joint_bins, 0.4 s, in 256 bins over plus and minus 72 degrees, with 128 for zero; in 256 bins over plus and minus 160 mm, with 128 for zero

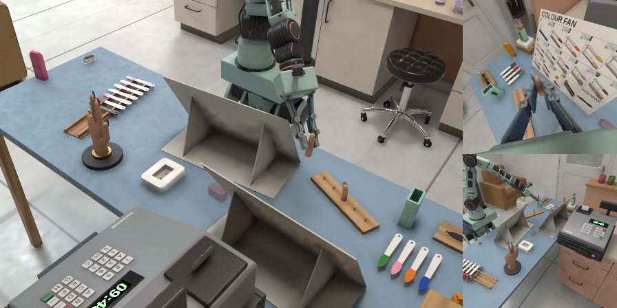R joints -32 11 14 118 47 8 124, 417 448 260, 38 60 -70, 84 -54 -1, 16. Torso joints 330. Base. Camera 1279 861 998, -61 -46 -65, -62 78 2

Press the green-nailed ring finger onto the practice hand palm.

149 119 122 127 132 156 107 15 128 128 128 128
